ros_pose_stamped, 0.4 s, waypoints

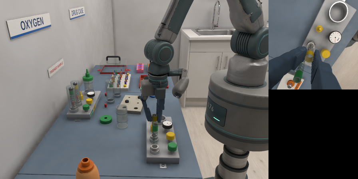R 477 101 131, 0 0 -100, -99 11 0, 18. Base. Camera 722 763 549, -22 -89 -40, -97 24 -2
pose: {position: {x: 0.4769, y: 0.1015, z: 0.1307}, orientation: {x: 0.668, y: -0.744, z: 0.000, w: 0.000}}
gripper: {position: 0.0179}
base: {forward: 0.0000, left: 0.0000, turn_left: 0.000}

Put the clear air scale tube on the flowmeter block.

pose: {position: {x: 0.4768, y: 0.1015, z: 0.1304}, orientation: {x: 0.666, y: -0.746, z: -0.004, w: 0.000}}
gripper: {position: 0.0302}
base: {forward: 0.0005, left: -0.0007, turn_left: 0.000}
